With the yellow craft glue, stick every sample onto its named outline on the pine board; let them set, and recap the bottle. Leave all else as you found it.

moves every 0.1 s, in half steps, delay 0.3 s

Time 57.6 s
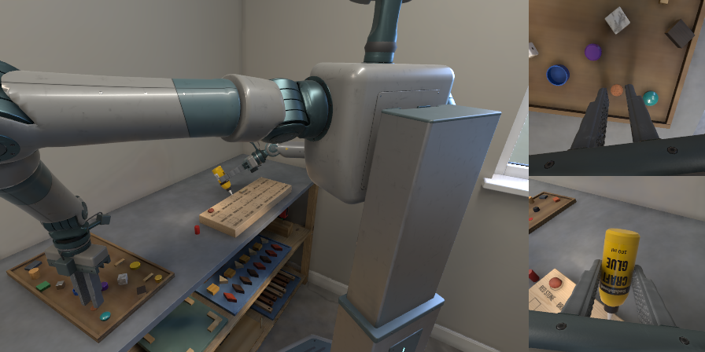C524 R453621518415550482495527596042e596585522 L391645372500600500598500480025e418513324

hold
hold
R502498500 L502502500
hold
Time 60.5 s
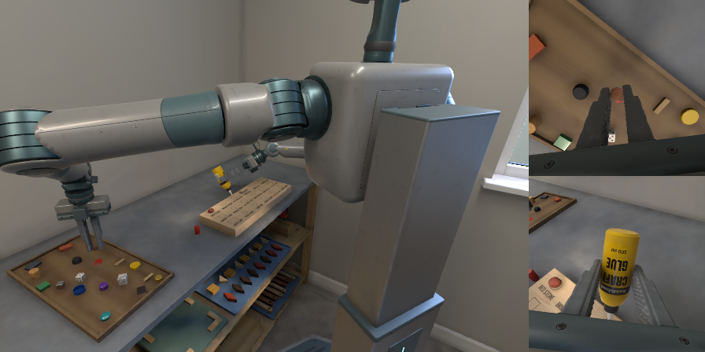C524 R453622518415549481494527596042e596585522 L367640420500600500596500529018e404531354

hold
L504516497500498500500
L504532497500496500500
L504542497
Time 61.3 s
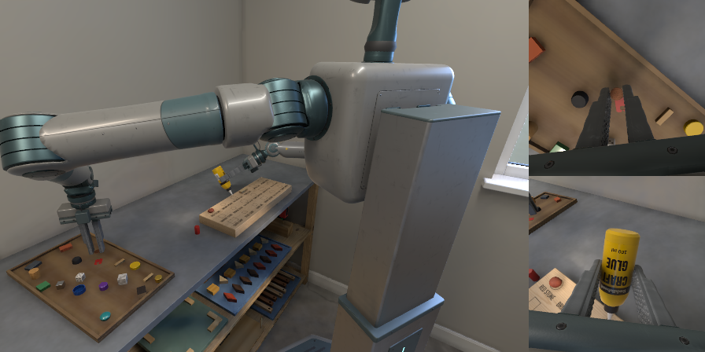C524 R453621518415549481494527596042e596585522 L367645421500600500595500532018e403533357

hold
hold
L502500498500500500509
hold
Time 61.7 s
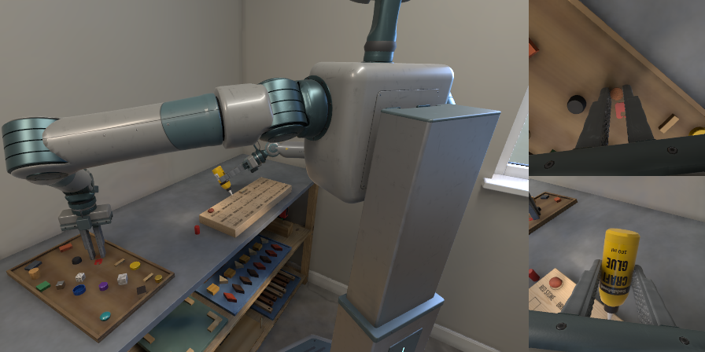C524 R453621518415549481494527596042e596585522 L367649421500600500594499533018e403535359

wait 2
L504498497498500502500
L503490493497500507500
L504482489496502511500
L503482479493502519500
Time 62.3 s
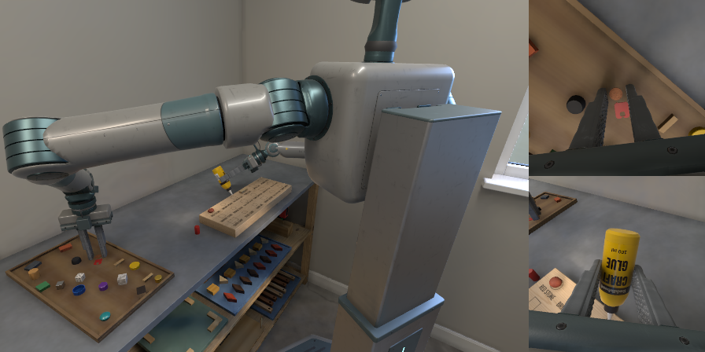C524 R453621518415549481494527596042e596585522 L367649421500600500594499533027e403535359

L504486475491502528500
L504492473489502532500
L504494473491502530500
L505496479492504526500
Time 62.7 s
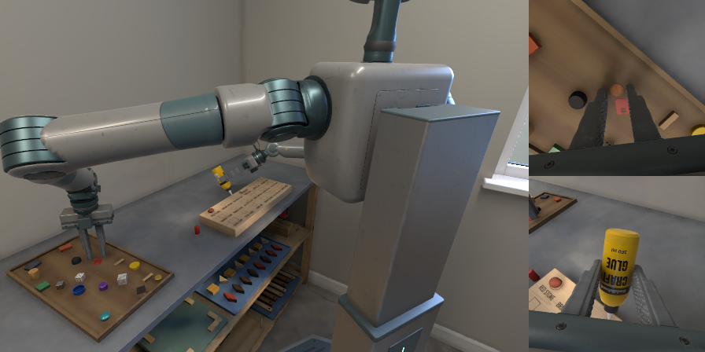C524 R453621518415549481494527596042e596585522 L367647420495600498595505532027e404534357

L503496483493502519500
hold
hold
hold
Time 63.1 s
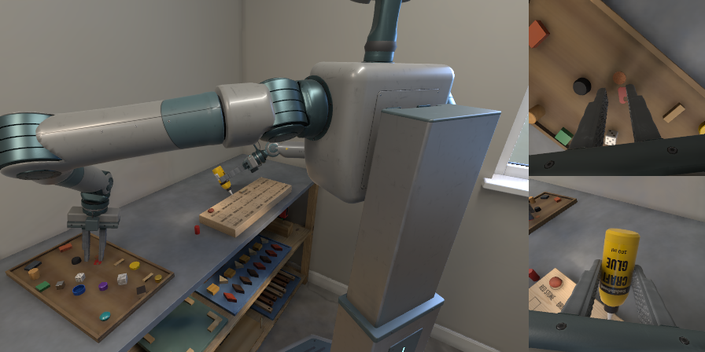C524 R453621518415549481494527596042e596585522 L367647415478597493593523530027e404533353

hold
L504498497
L504500497502502500500
L504502497
hold
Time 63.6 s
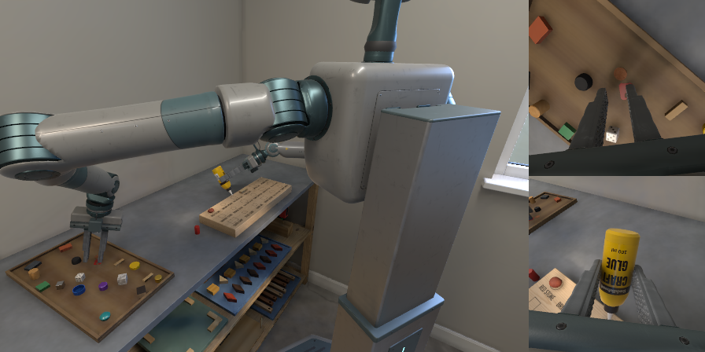C524 R453621518415549481494527596042e596585522 L367647414473596491591528529027e404533353

L504500501500500500500
L507500503
L504500510
L499498520
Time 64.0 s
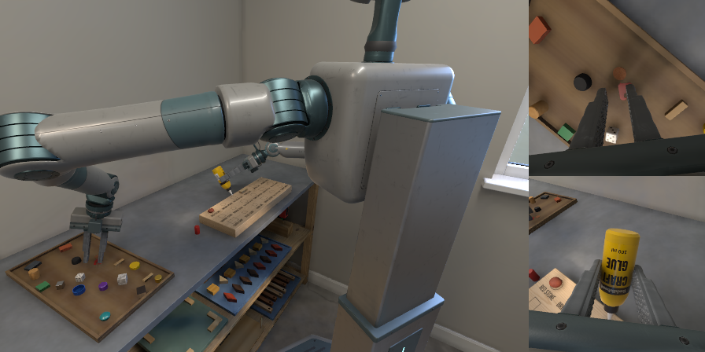C524 R453621518415549481494527596042e596585522 L367647414474596492592528529027e405532353

L496500527e492510528
L493498532e491508532
L493498532
L493498530
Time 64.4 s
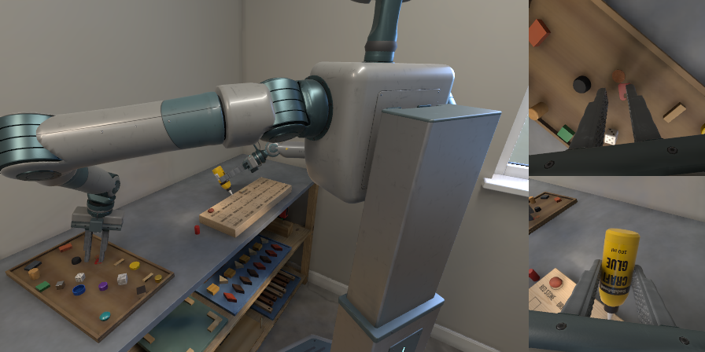C524 R453621518415549481494527596042e596585522 L367647416474596492592528529027e404533354

L497498519
L500496510
L503488504
L502482500502500498500
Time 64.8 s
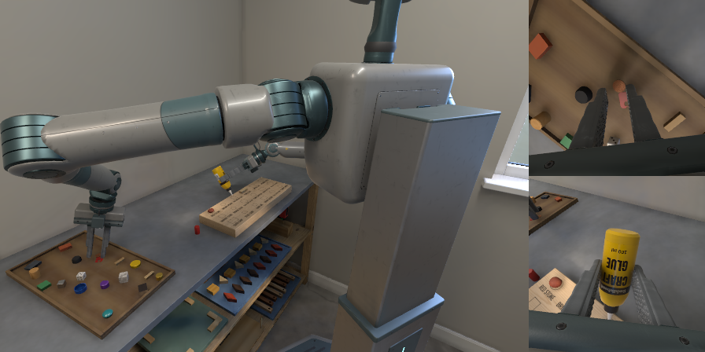C524 R453621518415549481494527596042e596585522 L366647421474596492592528529027e403534358

L508482499506500485500
L512488498509500472500
L516494497514500461500
L516494497513500459500
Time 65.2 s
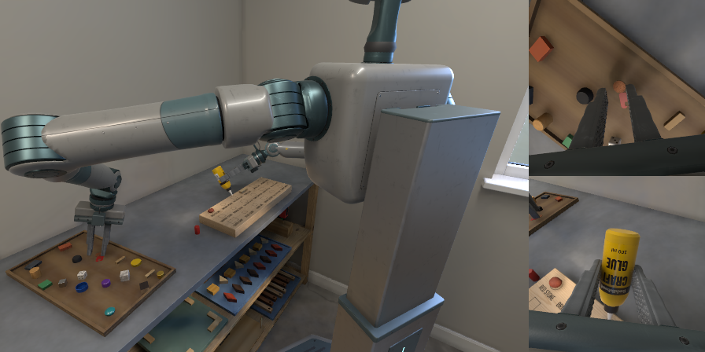C524 R453621518415549481494527596042e596585522 L366646422475596492592527529027e403534359

L512494500511500470500
L508494501507500483500
L506496501
hold
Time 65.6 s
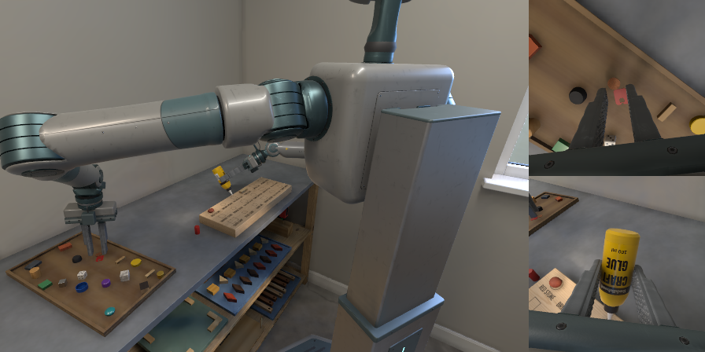C524 R453621518415549481494527596042e596585522 L367645421495600498595506530027e403533357

hold
hold
L501500494497498507500
L499500492494498515500
L496502487492496524500
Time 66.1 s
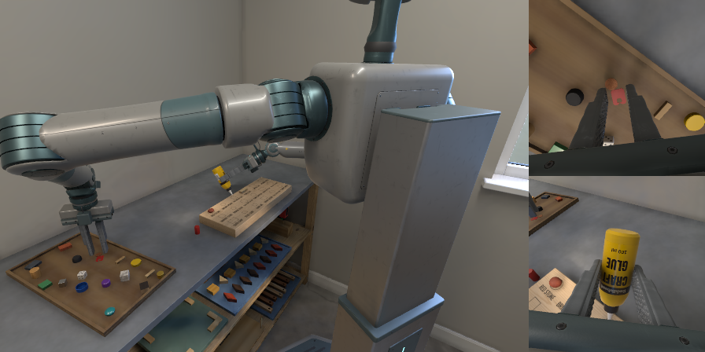C524 R453621518415549481494527596042e596585522 L368645422500600500595500530027e403533357

L495502485489496528500
L495502485489496530500
L496500489491496528500
L496500490494496523500
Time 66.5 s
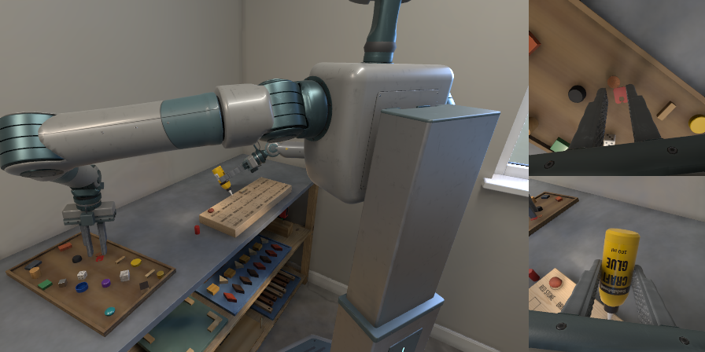C524 R453621518415549481494527596042e596585522 L367645420492600497595509531027e403533356

L497500492495498517500
hold
hold
hold
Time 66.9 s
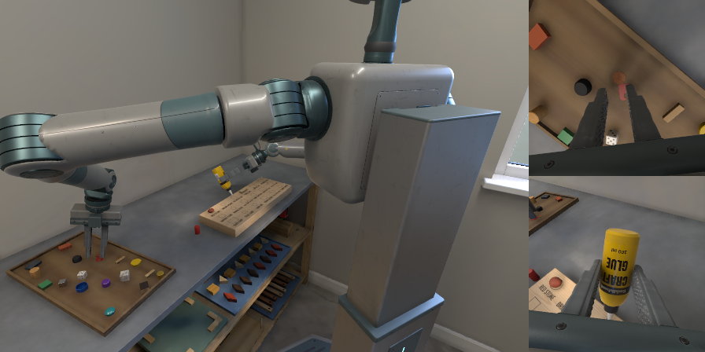C524 R453621518415549481494527596042e596585522 L366646419477597492591525532027e404533356

L504496499
hold
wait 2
L504500497500498500500
L504504497
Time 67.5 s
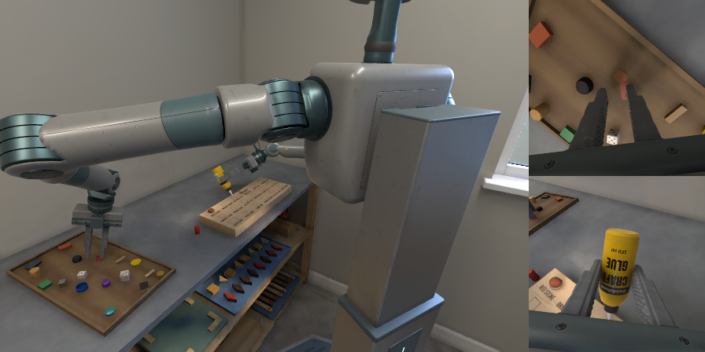C524 R453621518415549481494527596042e596585522 L366646418474596490591528532027e404534356

L504506497
hold
L504500499
L506500499
hold
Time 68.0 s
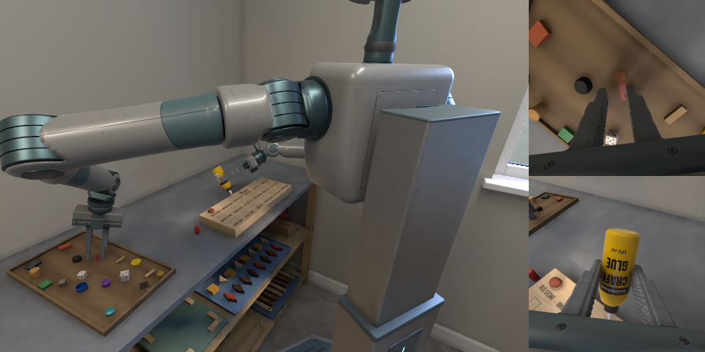C524 R453621518415549481494527596042e596585522 L366647418474596490590527533027e404534357

hold
L503502506
L502502512500502502500
L499502518
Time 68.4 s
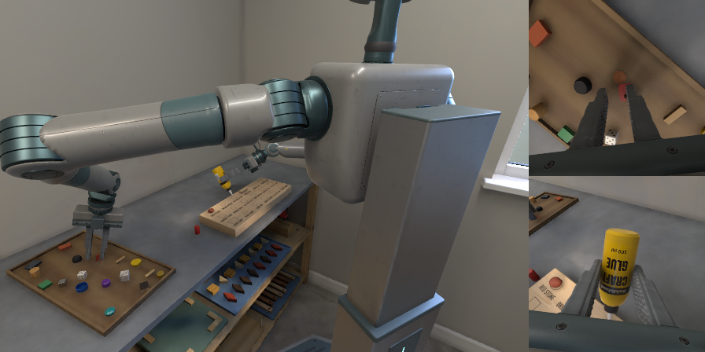C524 R453621518415549481494527596042e596585522 L366647418474596490590528533027e404534357

L498502523
L496504523
L495502521
L493502521
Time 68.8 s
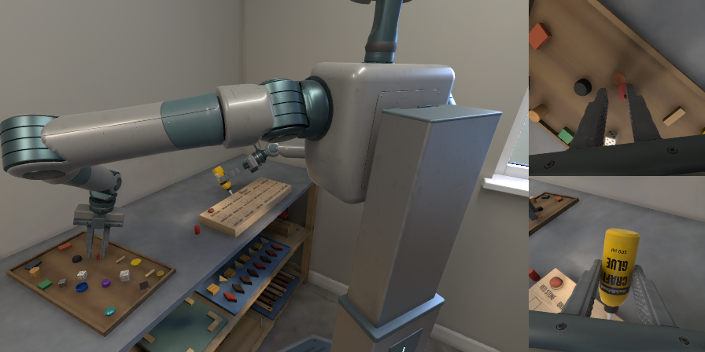C524 R453621518415549481494527596042e596585522 L366647419474596490590528532027e403534357

L493502521
hold
hold
hold
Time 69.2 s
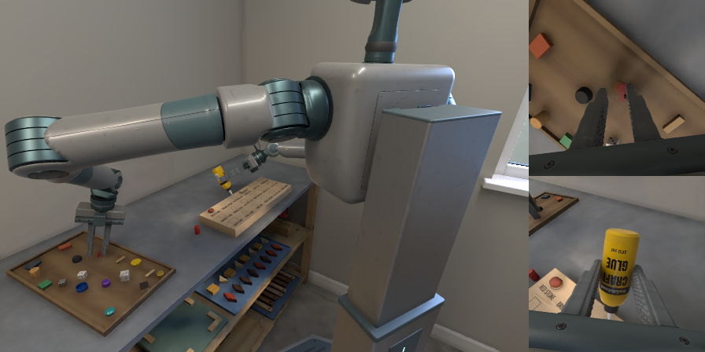C524 R453621518415549481494527596042e596585522 L365647422474596490591528532027e403535360

hold
hold
L498502502
L497502505502498500500
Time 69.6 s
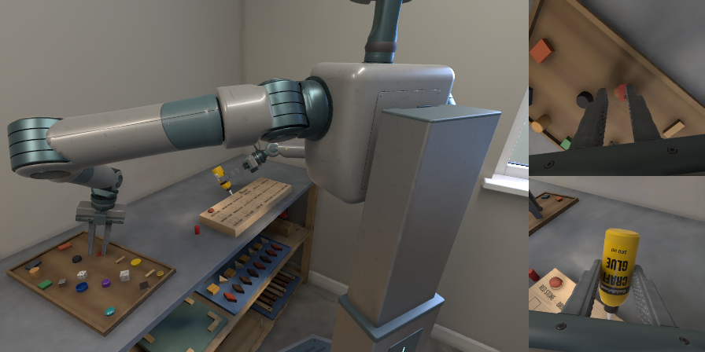C524 R453621518415549481494527596042e596585522 L365647424474596490591528532027e403536361

L497494505
L498488502502500498500
L504486501506500487500
L512488498512500474500
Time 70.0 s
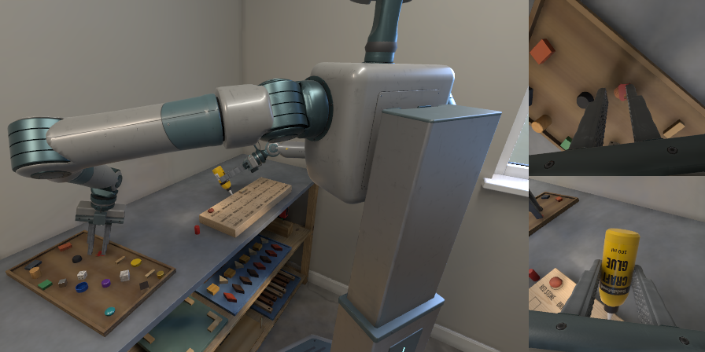C524 R453621518415549481494527596042e596585522 L364647424474596490590527533027e403536361

L516490499516500463500
L516492501517500459500
L512494502513500469500
hold
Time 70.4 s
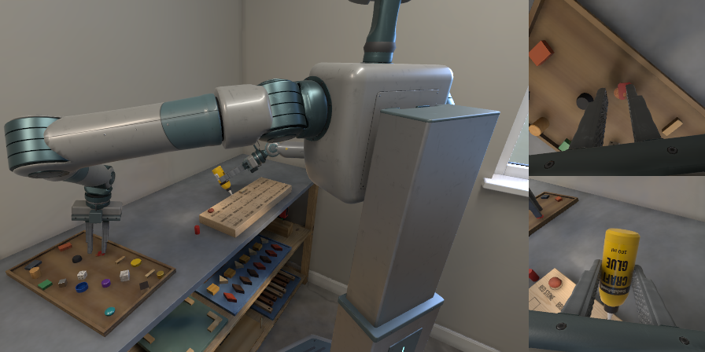C524 R453621518415549481494527596042e596585522 L365646424483598494593518533027e403535360

hold
hold
hold
L502496500
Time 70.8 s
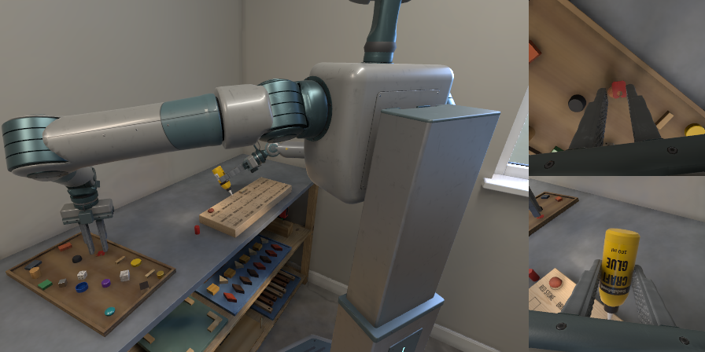C524 R453621518415549481494527596042e596585522 L366646424499600500594500534027e403535359

hold
hold
hold
hold
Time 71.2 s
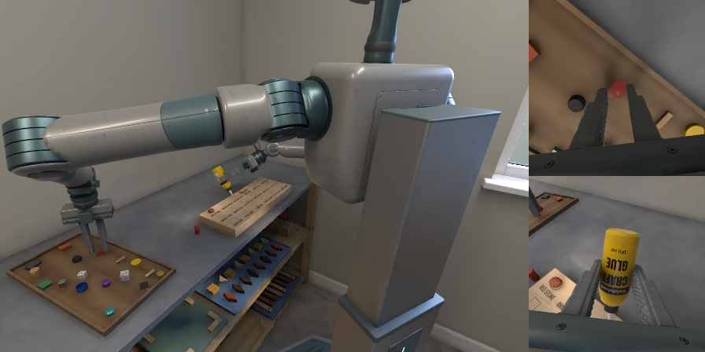C524 R453621518415549481494527596042e596585522 L366645424500600501594500534027e403535359

hold
R504502499 L504500499500502500508
R506508499500502500500 L502506502498504498500
R508512499 L502516502
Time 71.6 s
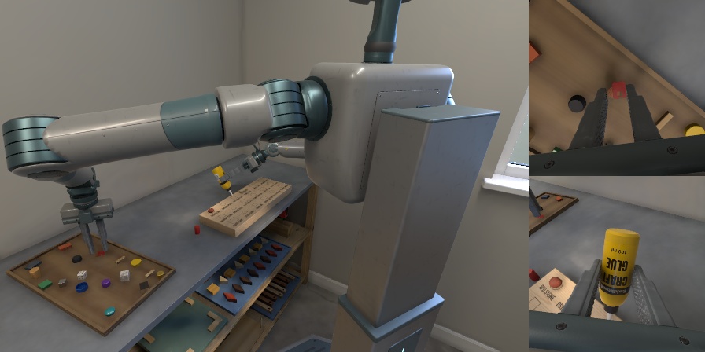C524 R453621518415549481494527596042e596585522 L366645425500600501594500534027e403535359

R508512499 L502522502e496508525
R506508499 L504518499
hold
hold
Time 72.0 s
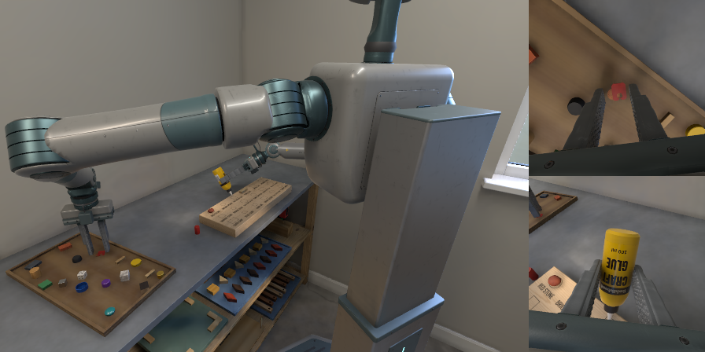C524 R454623518415549482495527596042e596586521 L366647425500600500595500533035e403536361

hold
hold
L502500498500500500500
hold
